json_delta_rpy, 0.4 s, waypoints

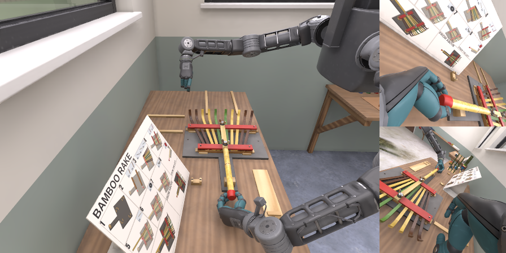R 665 -152 180, 0 0 -100, 0 100 0, 25, tips 16 19 106, 16 75 108, 6 43 74, -10 40 66. L 501 412 40, -15 -96 -26, -90 3 43, 22, tips 15 -27 124, 23 -64 125, 7 -63 125, -10 -43 56. Base. Camera 621 937 650, 3 -84 -54, -100 -4 0

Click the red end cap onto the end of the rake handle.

{"right": {"position": {"x": 0.0, "y": -0.1, "z": 0.0}, "thumb": {"thumb_x": 0.1, "thumb_y": -0.2, "thumb_z": 0.0}, "index": {"index_x": 0.0, "index_y": 0.1, "index_z": 0.0}, "middle": {"middle_x": 0.0, "middle_y": 0.0, "middle_z": 0.1}, "ring": {"ring_x": 0.0, "ring_y": 0.0, "ring_z": 0.1}}, "left": {"position": {"x": -0.9, "y": -5.3, "z": -0.8}, "grip": 0.08, "thumb": {"thumb_x": 3.1, "thumb_y": -28.1, "thumb_z": -10.3}, "index": {"index_x": -2.3, "index_y": 16.0, "index_z": -5.4}, "middle": {"middle_x": -0.8, "middle_y": 13.0, "middle_z": -5.4}, "ring": {"ring_x": 0.0, "ring_y": -0.1, "ring_z": 0.0}}, "base": {"forward": 0.2, "left": 0.0, "turn_left": 0.0}}
